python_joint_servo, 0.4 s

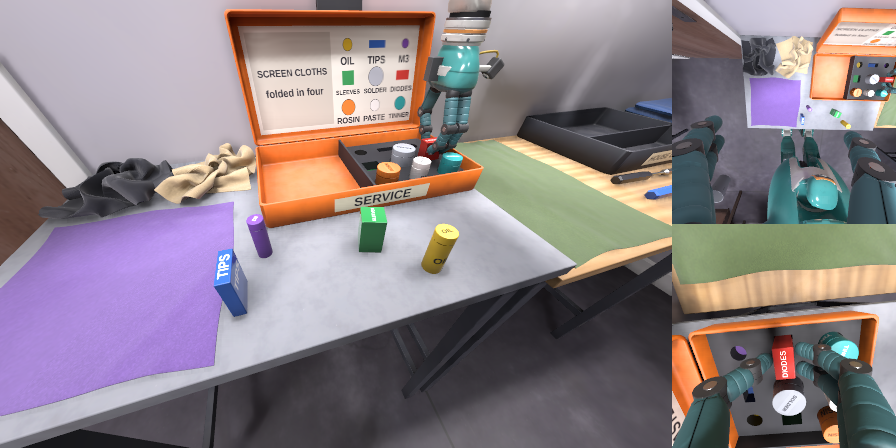R joints 88 58 -94 71 -77 70 29, 554 -312 56, 0 1 -100, -100 2 0, 24, tips 0 -21 146, 12 20 147, -12 20 146. L joints 126 49 -75 61 -66 115 -44, 483 148 469, 0 0 -100, 0 -100 0, 126, tips 0 75 145, 12 -74 147, -12 -74 147. Torso joints 484. Base. Head -15 42. Camera 189 -22 227, 72 -19 -67, -26 -97 0
right.servo_j([1.544, 1.016, -1.646, 1.234, -1.350, 1.214, 0.511])
right.gripper.move(0.024)
right.move_thumb(0.000, -0.021, 0.146)
right.move_index(0.012, 0.020, 0.147)
right.move_middle(-0.012, 0.020, 0.146)
left.servo_j([2.191, 0.849, -1.314, 1.067, -1.144, 2.013, -0.767])
left.gripper.move(0.126)
left.move_thumb(0.000, 0.075, 0.145)
left.move_index(0.012, -0.074, 0.147)
left.move_middle(-0.012, -0.074, 0.147)
torso.move(0.484)
base.move(0.000, 0.000, 0.000)
head.move(-0.262, 0.734)

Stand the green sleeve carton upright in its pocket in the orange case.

right.servo_j([1.571, 1.035, -1.637, 1.251, -1.342, 1.245, 0.515])
right.move_middle(-0.012, 0.021, 0.146)
